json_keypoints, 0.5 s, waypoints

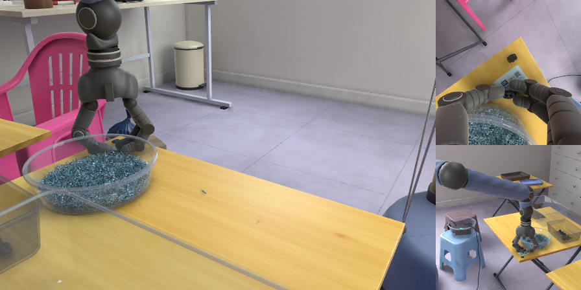R 720 -682 553, 0 0 -100, -79 61 0, 10, tips 0 -18 158, 15 10 160, -15 19 160. Camera 1176 -109 877, -75 -53 -40, -57 82 -1
{"arm": {"points": [719.8, -682.0, 672.5, 731.8, -691.6, 552.5, 707.7, -673.0, 552.5], "thumb": [0.0, -18.4, 158.0], "index": [15.2, 9.8, 159.6], "middle": [-15.2, 19.4, 159.7]}}

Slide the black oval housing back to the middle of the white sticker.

{"arm": {"points": [713.9, -685.1, 672.7, 724.4, -695.0, 552.7, 703.1, -675.5, 552.7], "thumb": [0.0, -17.8, 157.7], "index": [15.2, 8.8, 159.6], "middle": [-15.2, 19.0, 159.2]}}
